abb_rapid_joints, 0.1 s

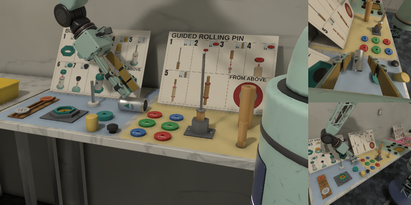R joints 32 65 76 -21 75 -20, 604 -497 88, -65 0 -76, 0 100 0, 72. Torso joints 228. Base. Camera 157 519 419, 30 -89 -33, -95 -32 0
MoveAbsJ [32.2,65.3,76.4,-20.7,75.0,-20.3], vmax, fine, tool0;
g_MoveTo 72.4;
Set_torso [227.8];
Set_base [0.0,0.0,0.0];

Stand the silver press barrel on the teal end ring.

MoveAbsJ [32.2,66.0,76.1,-20.8,74.5,-20.1], vmax, fine, tool0;
Set_base [0.2,0.0,0.0];
